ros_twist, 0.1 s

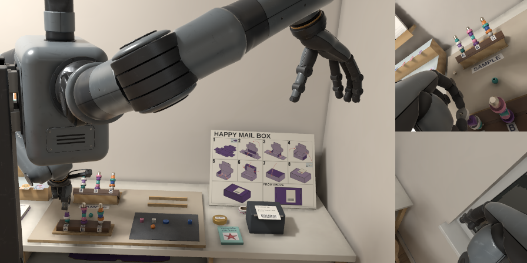R 498 -346 607, 0 0 -100, 100 0 0, 96, tips 17 -13 122, 29 106 123, 6 107 125, -18 107 121. L 97 365 94, 1 -1 -100, -12 -99 0, 6, tips 17 -29 107, 25 -60 109, 6 -45 64, -13 -42 57. Base. Camera -92 -1062 782, 40 87 -28, 91 -40 5

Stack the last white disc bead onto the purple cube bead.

right_twist: {linear: {x: 0.000, y: 0.000, z: 0.000}, angular: {x: 0.00, y: 0.00, z: 0.00}}
right_gripper: {position: 0.096}
right_thumb: {thumb_x: 0.000, thumb_y: 0.000, thumb_z: 0.000}
right_index: {index_x: 0.000, index_y: 0.000, index_z: 0.000}
right_middle: {middle_x: 0.000, middle_y: 0.000, middle_z: 0.000}
right_ring: {ring_x: 0.000, ring_y: 0.000, ring_z: 0.000}
left_twist: {linear: {x: -0.006, y: -0.003, z: -0.071}, angular: {x: 0.00, y: 0.00, z: 0.00}}
left_gripper: {position: 0.006}
left_thumb: {thumb_x: -0.001, thumb_y: 0.020, thumb_z: 0.001}
left_index: {index_x: 0.000, index_y: -0.030, index_z: 0.010}
left_middle: {middle_x: 0.000, middle_y: 0.000, middle_z: 0.000}
left_ring: {ring_x: 0.000, ring_y: 0.000, ring_z: 0.000}
cmd_vel: {linear: {x: 0.000, y: 0.000}, angular: {z: 0.00}}
